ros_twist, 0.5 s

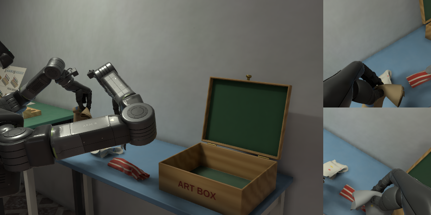R 533 -117 246, 0 17 -99, 100 1 0, 0, tips 14 37 125, 24 51 126, 7 53 125, -10 43 56, -22 42 51. L 534 98 245, 0 -17 -99, -100 0 0, 0, tips 15 -35 125, 24 -50 126, 3 -50 125, -10 -42 56, -22 -42 51. Base. Camera -356 -1067 615, 75 62 -25, 64 -77 -1

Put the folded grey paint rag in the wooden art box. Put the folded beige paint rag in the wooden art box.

right_twist: {linear: {x: 0.000, y: -0.001, z: 0.000}, angular: {x: 0.00, y: 0.00, z: 0.00}}
right_gripper: {position: 0.000}
right_thumb: {thumb_x: 0.000, thumb_y: 0.000, thumb_z: 0.000}
right_index: {index_x: 0.000, index_y: 0.000, index_z: 0.000}
right_middle: {middle_x: 0.000, middle_y: 0.000, middle_z: 0.000}
right_ring: {ring_x: 0.000, ring_y: 0.000, ring_z: 0.000}
right_little: {little_x: 0.000, little_y: 0.000, little_z: 0.000}
left_twist: {linear: {x: 0.000, y: -0.001, z: 0.000}, angular: {x: 0.00, y: 0.00, z: 0.00}}
left_gripper: {position: 0.000}
left_thumb: {thumb_x: 0.000, thumb_y: 0.000, thumb_z: 0.000}
left_index: {index_x: 0.000, index_y: 0.000, index_z: 0.000}
left_middle: {middle_x: 0.000, middle_y: 0.000, middle_z: 0.000}
left_ring: {ring_x: 0.000, ring_y: 0.000, ring_z: 0.000}
left_little: {little_x: 0.000, little_y: 0.000, little_z: 0.000}
cmd_vel: {linear: {x: 0.023, y: -0.302}, angular: {z: 0.005}}
